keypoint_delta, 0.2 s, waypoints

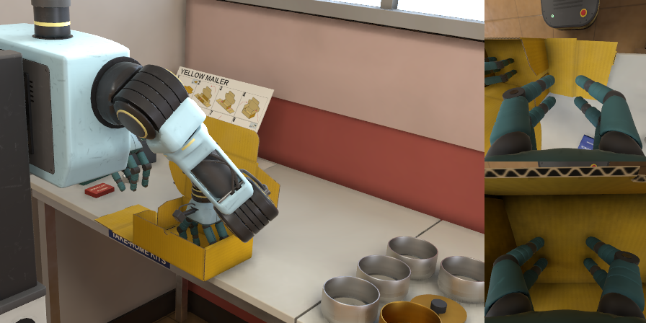R -54 723 1347, 0 100 0, -75 0 66, 59, tips 19 -37 131, 19 37 131, -19 37 131, -19 -37 131. L -244 631 1508, 24 95 -20, -71 31 63, 29, tips 19 22 131, 19 -23 131, -19 -23 131, -19 22 131. Base. Camera 1520, 2 35 94, 100 -6 0

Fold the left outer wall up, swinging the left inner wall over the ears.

R502511499495500502502500496t499502501i500499501m500500501r500499501 L484513495493507495525482471t500514500i500487500m500487500r500514500
